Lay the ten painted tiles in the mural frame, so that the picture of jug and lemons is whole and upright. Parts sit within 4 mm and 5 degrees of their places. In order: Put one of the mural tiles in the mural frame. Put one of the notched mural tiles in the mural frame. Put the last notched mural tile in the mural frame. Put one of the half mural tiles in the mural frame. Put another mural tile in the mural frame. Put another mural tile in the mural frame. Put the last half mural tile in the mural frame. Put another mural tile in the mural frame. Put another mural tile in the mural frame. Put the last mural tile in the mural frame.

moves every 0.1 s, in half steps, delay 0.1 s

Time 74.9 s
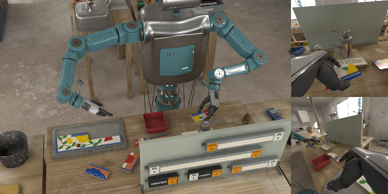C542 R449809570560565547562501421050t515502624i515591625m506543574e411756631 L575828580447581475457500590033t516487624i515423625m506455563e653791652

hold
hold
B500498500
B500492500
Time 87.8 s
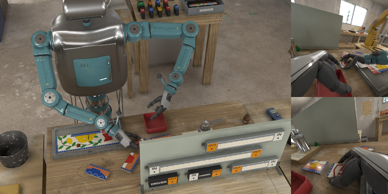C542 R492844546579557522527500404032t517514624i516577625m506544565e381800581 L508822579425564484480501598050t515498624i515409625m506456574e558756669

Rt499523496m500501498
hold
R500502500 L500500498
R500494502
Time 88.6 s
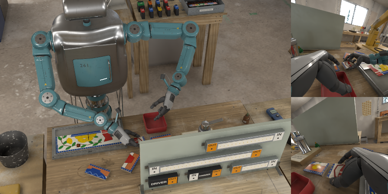C542 R491839547579557522527500404032t515514624i516578625m506544563e378799579 L510821577425564484480500598050t515498624i515409625m506456574e558756669

R436464542500504498500e420512500
R425478548500504498500
R420492551500504500500
R420498551500504500500
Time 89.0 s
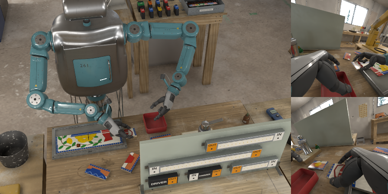C542 R477833555580557519523500403032t514514624i516578625m506544563e363801580 L510821577425564484480500598050t515498624i515409625m506456574e558756669

R425502550500504500500
R434504544
R448510535500502500500t503522496m500501500e448506526
R465518524e465506522
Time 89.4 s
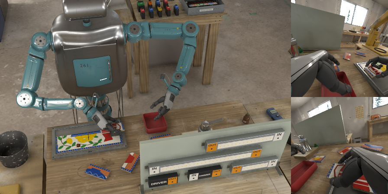C542 R462833565580558517520500402032t514514624i516578625m506545563e347805587 L510821577425564484480500598050t515498624i515409625m506456574e558756669

R478520516e480508518
R491512506e490506508
Re498500502
hold
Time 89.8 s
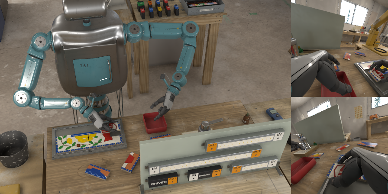C542 R458836568580557516520500402033t516514624i516578625m506545563e342807590 L510821577425564484480500598050t515498624i515409625m506456574e558756669

hold
R502506502502502500500
R502510502502504500500
R502514502
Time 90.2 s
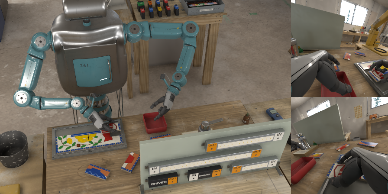C542 R458837568580557516519501402033t516514624i516578625m506545563e342807591 L510821577425564484480500598050t515498624i515409625m506456574e558756669

R500516500
R494512499
R490504498
R492504498
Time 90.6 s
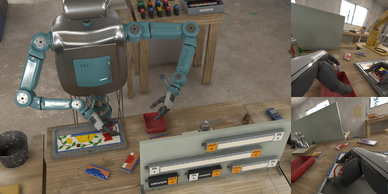C542 R457840568580558515518501402033t516514624i516578625m506545563e342808592 L510821577425564484480500598050t515498624i515409625m506456574e558756669

R498508500
R500508500
R500504500
R500502500
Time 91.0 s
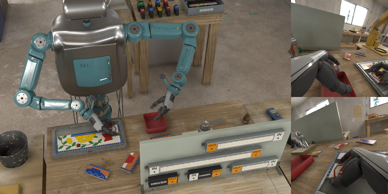C542 R457841568580557515518501402033t516514624i516578625m506545563e341809593 L510821577425564484480500598050t515498624i515409625m506456574e558756669

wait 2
Rt501511499i501489499
Rt499500500i500499500
R500498502492500498500t500499500i500501500
R500494502486498497500t500499500i500501500
R499492504482498496500t500498500i500502500e495508513
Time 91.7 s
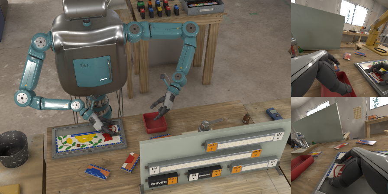C542 R457841568581557513518497402035t516512624i516580625m506545563e341809594 L510821577425564484480500598050t515498624i515409625m506456574e558756669

R500492500483498495500t500498500i500502500e496508511
R502494488489500496500t500497500i500504500m500499504
R505498473t499498500m500498507
R507498467i499502500m500498507
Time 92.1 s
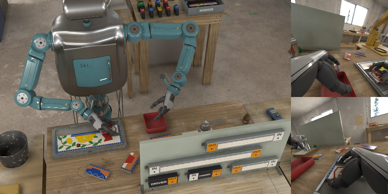C542 R457839567582556509519487403040t516509624i516583626m506545565e341811596 L510821578425564484480500598050t515498624i515409625m506456574e558756669

R506498471m500500506
R504500480m500500505
R502500488
hold
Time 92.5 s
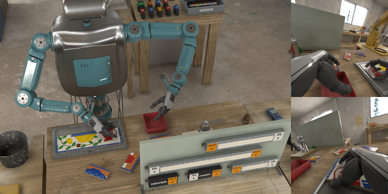C542 R458839561582556508519487403040t515508624i515584626m506543573e342810593 L510821577425564484480500598050t515498624i515409625m506456574e558756669

R500500498t500501500
Rt500502500
hold
Rt499503500
R500500502t499496500i500507500 L491494504499500504500t500498500i500501500
R499498506t499494500 L477480512498500508500t501492501i501507501m500500499
R499490506t500494500 L462472525498500510500t500497500i500502500m500500501
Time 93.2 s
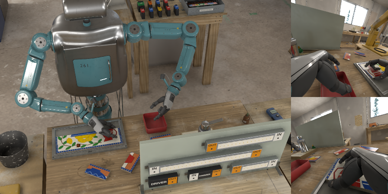C542 R458839561582556508519487403043t515507624i515586626m506543574e343809593 L509821578424564484480500598050t515497624i515409625m506456574e558756669

R499478506t500497500 L447474540498500512500t500495500i500504500m500500501
R497472504 L444482546498498512500t500501500i500498500
R494474501t500501500 L455490534498498508500i500499500
R490480498500498498500e486484489 L465494520499500506500
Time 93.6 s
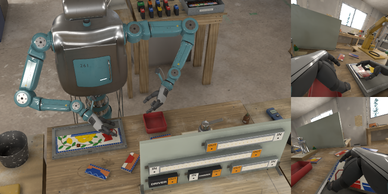C542 R458835562582556508519487403050t515502624i515591626m506543574e342808592 L499815585420557483479500598042t515492624i515413626m506457575e558753674

R488482498e484484491 L471496515
R486482497501500496500e485488495 L471496513499500504500
R486482499503500496500e484490497 L471498513
R472474496503498495500 L492500490
